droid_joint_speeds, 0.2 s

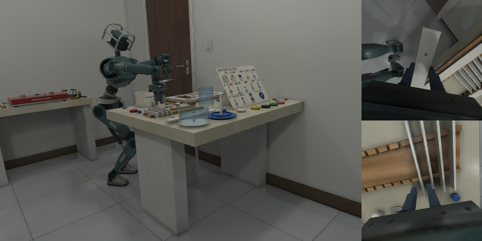R joints 97 63 -106 60 -82 83 -136, 505 -532 809, 0 0 -100, -74 -67 0, 26. L joints 102 52 -89 115 101 -96 -34, 400 201 912, 0 0 -100, 99 -14 0, 35. Torso joints 264. Base. Camera 944 -2128 1055, -18 96 -22, 98 17 -6

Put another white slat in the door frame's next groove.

[-0.10, 0.02, -0.01, 0.05, -0.02, -0.15, 0.03, 0.81, 0.00, 0.00, 0.00, 0.00, 0.00, 0.00, 0.00, 1.00, 0.000, 0.000, 0.000, 0.00]
